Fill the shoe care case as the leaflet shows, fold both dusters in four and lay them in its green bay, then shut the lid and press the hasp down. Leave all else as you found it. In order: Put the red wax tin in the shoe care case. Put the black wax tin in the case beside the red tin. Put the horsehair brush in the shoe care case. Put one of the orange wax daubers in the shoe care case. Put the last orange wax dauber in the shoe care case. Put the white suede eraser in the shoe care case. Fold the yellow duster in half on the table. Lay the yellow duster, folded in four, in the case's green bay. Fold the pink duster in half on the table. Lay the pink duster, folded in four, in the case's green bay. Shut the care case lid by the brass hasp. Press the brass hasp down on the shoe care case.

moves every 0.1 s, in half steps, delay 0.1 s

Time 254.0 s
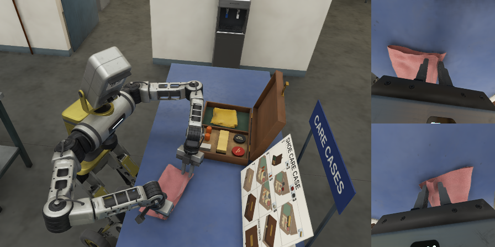C541 R482754401511597522410500544024e410693363 L507754450489597478589500455024e515698534

R523490490 L520490490
R525480488 L523480490
R516464491 L517462492
R507450496 L509450495
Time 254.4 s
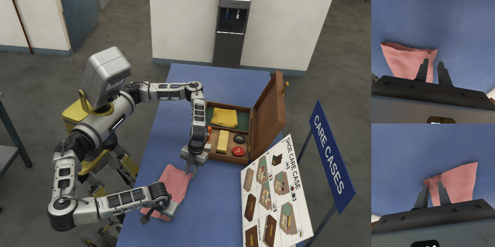C541 R487751399511597522410500544024e413692364 L512751447489597478589500455024e515697532

R504456499 L503456497e497476497
R503472500 L501472499e497478500
R501486499 L501488501e499490501
L500496500
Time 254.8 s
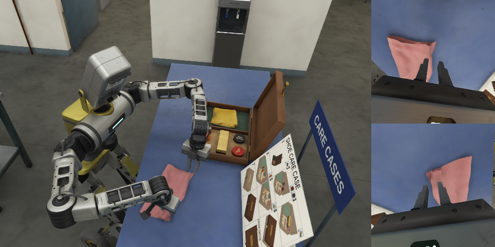C541 R488743399511597522410500544024e413689364 L513743447489597477589500455024e514693531

hold
hold
hold
R496502501500492500531 L499496514500494500526
R493502504499484501500 L500488530500486500500
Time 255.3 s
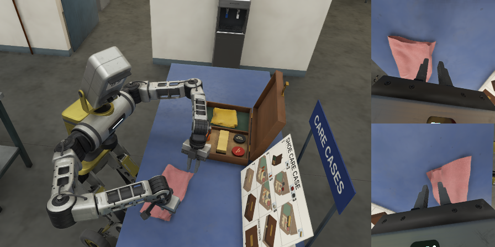C541 R488743398511597522410500544025e413689364 L512742447489597478590500456024e514693531

R485502511496470501500 L502478555501472499500
R479504516493456501500e510492505 L503470578503462500500
R477504516491448502500 L503464592503456500500
R476504519491446502500 L502462598503454500500
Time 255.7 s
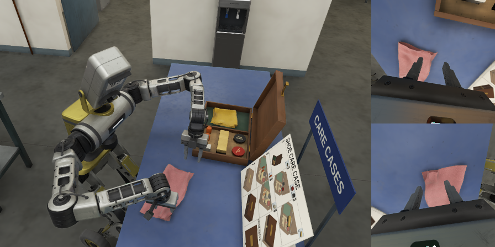C541 R484743401504598520402500518055e414689365 L513737461495597477597500477050e513690543

R474506519493446501500 L502462601504452502500e471484594
R475506517493446498500 L504462602503452503500e463482590
R475504517492446497500 L502462601503452500500
R475504517492446497500 L501464602504452502500
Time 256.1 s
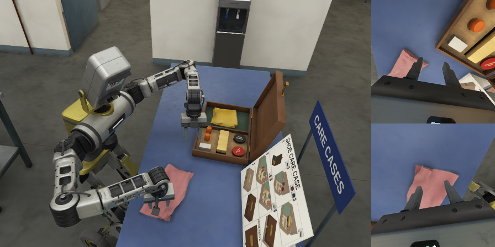C541 R479744405497599514403500477055e416689365 L514728483503597478599500514050e507686564

R475504517492448497500 L501464596504454502500
R476504519492448497500e501494501 L503468587503458500500
R475506517493446495500e499494501 L501476564503470500500
R475506517495446494500e494496500 L501484540501482501500
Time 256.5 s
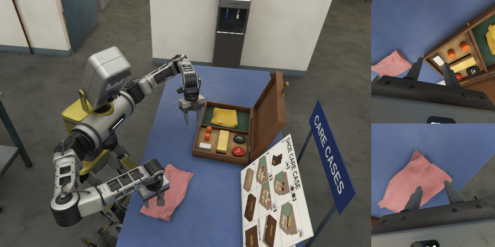C541 R473745409496600506420500439055e416689365 L514721503510598481589500546050e497687581

R477506516495446494500 L502492517501492501500
R478506517496450496500
R482514513497462497500
R488524508499474496500 L500502500
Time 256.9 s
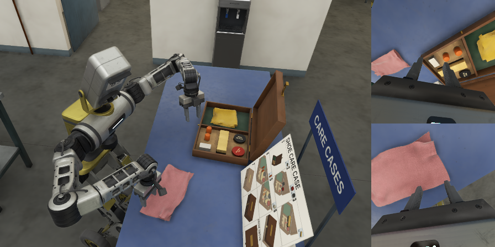C541 R468748413499600500452500412055e414689365 L514720507510598482586500551050e495688584

R493534504500486497500
R496538501 L500500500
R500534500
R500528500
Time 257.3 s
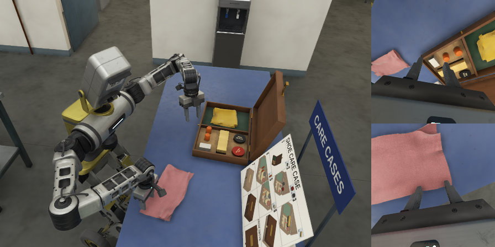C541 R467754413500600500458500409055e414692364 L514720507510598483586500550050e495688584

R500516500
R500504500
R500492500
R501476501
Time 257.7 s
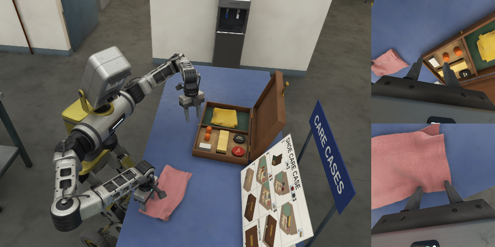C541 R467756413500600500458500409055e415693364 L514720507510598482586500550050e495688584

R504454504
R509442513e511470509
R529456541e546466523
R550476570e582474539
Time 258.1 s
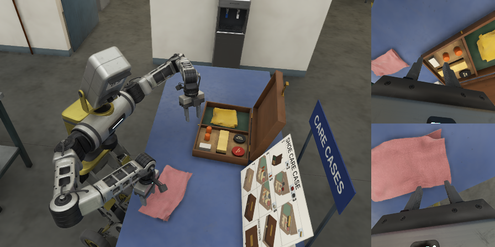C541 R469747416500600500457500410055e415690365 L514720507510598483586500550050e495688584

R562490586e598478554
R568498592
R568498595
R566498594
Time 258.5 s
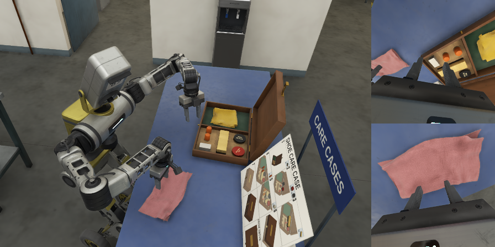C541 R483745435499600500458500409055e435685376 L514720507510598483586500550050e495688584

R561498585e571494578
R552500572
R537498550
R521500529
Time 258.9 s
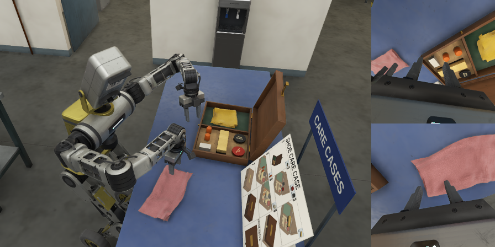C541 R495744452499600500458500409055e452684393 L514720507510598483586500550050e495688584

R509500513
hold
hold
hold
hold
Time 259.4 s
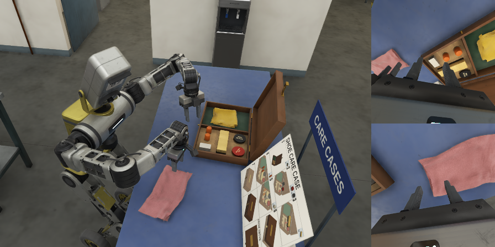C541 R497744455500600500457500410055e454684397 L514720507510598483586500550050e495688584

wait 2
R501508499497498500500
R502518496497494500500
R500532494497492500500
R500542494499492501500
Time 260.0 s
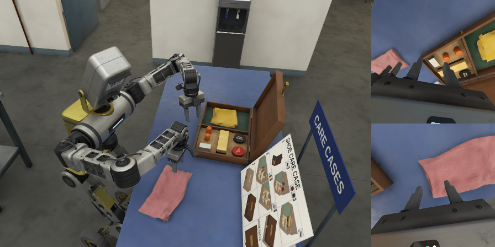C541 R497746455500600499459499409055e455685397 L514720507510598482586500550050e495688584

R500542497499494501500
R501536499
R500528500
R499520499e501502501
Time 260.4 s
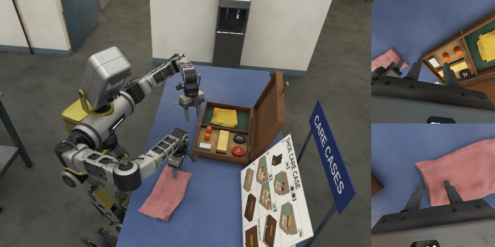C541 R497755454499600498463498407055e456690397 L514720507510598483586500550050e495688584

R499512499
R499506499500500500489
R497506494
R496506490500500500485
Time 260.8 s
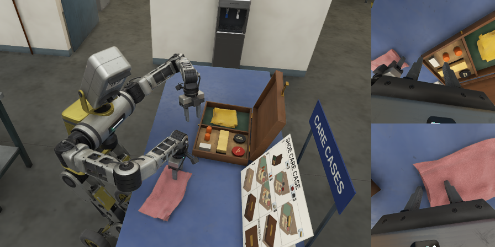C541 R497757454500600498463498407048e456690397 L514720507510598482586500550050e495688584

R495506488
R495506488500500500490
R495506486
R495506486501500501490
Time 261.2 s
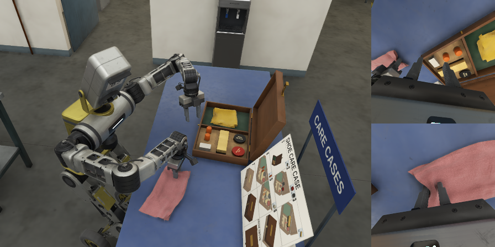C541 R496757452500600498463498407022e455690395 L514720507510598482586500550050e495688584

R495506486
R494506487500500500494
R494506487499500501494
R494506487
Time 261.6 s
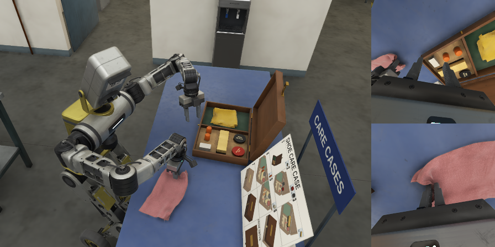C541 R495757449500600498463498407007e453690393 L514720507510598482586500550050e495688584

hold
R499506496500500500500
hold
hold
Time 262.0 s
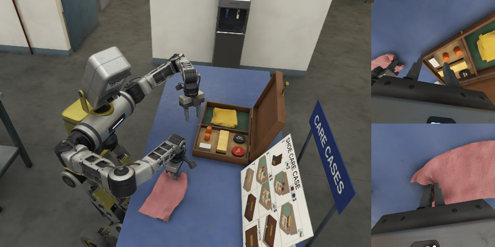C541 R495757448499600498463498407007e452690392 L514720507510598482586500550050e495688584

R503502506500500500512
R506500516500500500531
R508498520
R508498520500500500516
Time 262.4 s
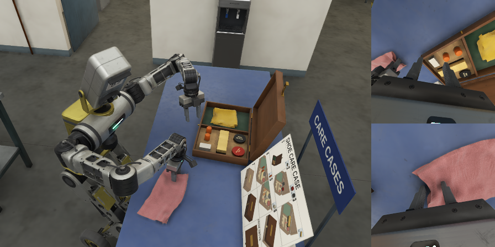C541 R496757450499600498463498407039e453690393 L514720507510598483586500550050e495688584

R508498520
R506496516
R504490510
R501484504
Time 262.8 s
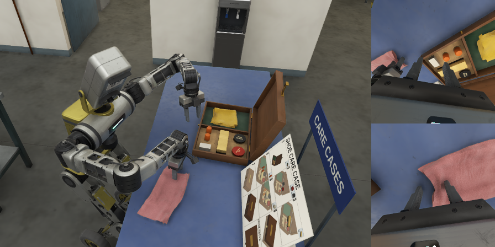C541 R497756454499600498463498407055e456690397 L514720507510598483586500550050e495688584

R500488500
hold
hold
hold
R500506497500500500506
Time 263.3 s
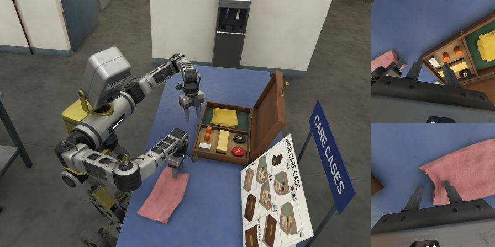C541 R497754454499600498463498407055e456689397 L514720507510598483586500550050e495688584

R499512496
R499516496
R499516499
R500512500
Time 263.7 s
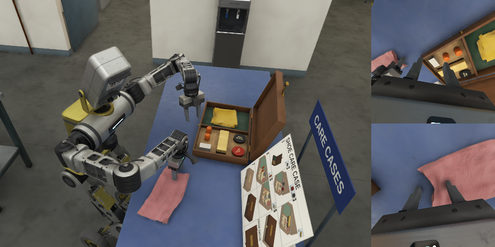C541 R497757453499600498463498407061e456691396 L514720507510598483586500550050e495688584

R499506499500500500488
R497506494e497494497
R495506488499500501477
R494506487
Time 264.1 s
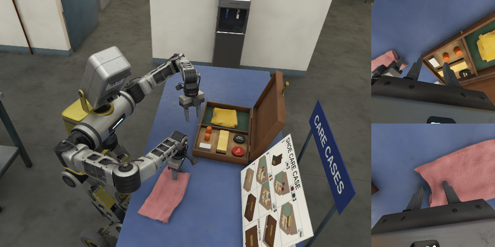C541 R497757452499600498463498407037e455690396 L514720507510598482586500550050e495688584

R494506487500500500488
R495506486
R495506486500500500490
R495506486500500500490
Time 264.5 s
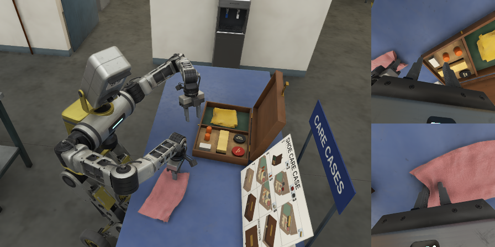C541 R495757449500600497463497407014e454690394 L514720507510598482586500550050e495688584

R495506486501500501493
R494506484501500501493
R494506487
hold
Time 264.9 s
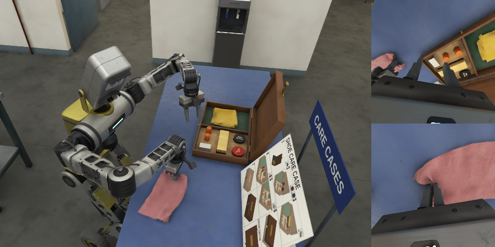C541 R494757447499600498463498407005e452690391 L514720507510598482586500550050e495688584

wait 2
R499504499
R499500499
R499496499
R499488499
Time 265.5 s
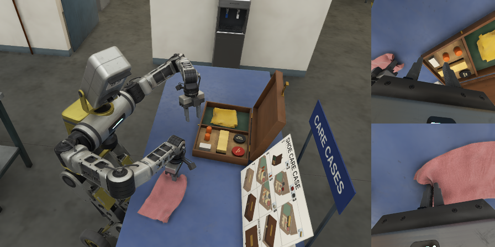C541 R494757446499600498463498407005e452690390 L514720507510598483586500550050e495688584

R497476494500500500495
R495464488
R492452483501500499500
R493442477e475470482
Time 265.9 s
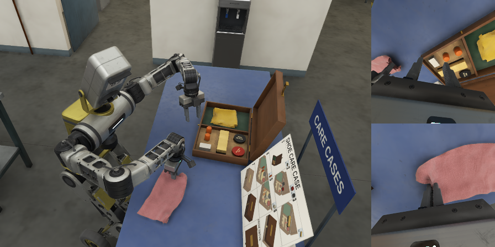C541 R493750444499600498463498407004e450688389 L514720507510598483586500550050e495688584

R489440470e470470479
R486444464501500499500e466476474
R484452455e462482470
R481458452501500501500e462488470
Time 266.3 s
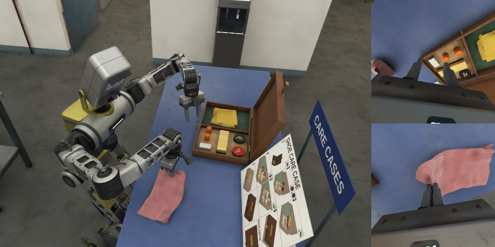C541 R490738437501600499463500407004e443682384 L514720507510598482586500550050e495688584

R485472462e470490479
R490484477
R496492490
hold
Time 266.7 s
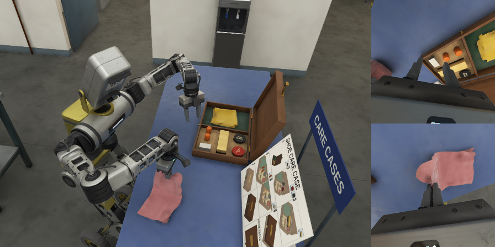C541 R487732430500600500463500407004e437680379 L514720507510598483586500550050e495688584

hold
hold
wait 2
R497490494
R494478484500502500500
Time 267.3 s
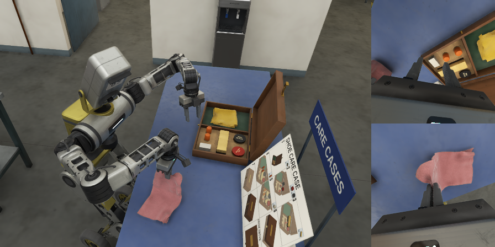C541 R487732430500600500463500407004e436679379 L514720507510598483586500550050e495688584

R489458473500506500500
R485442465500508500500
R482430462501510499500
R482428462501514499500
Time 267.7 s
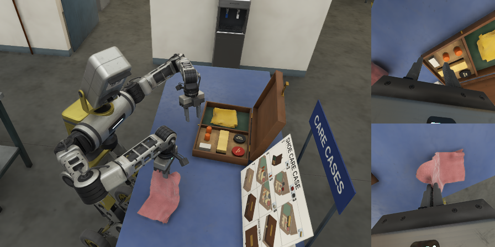C541 R485723424500600500460500408004e432677377 L514720507510598483586500550050e495688584

R483426464504520499500e464472493
R485426468506526497500
R488432475506530495500
R491440481507532493500
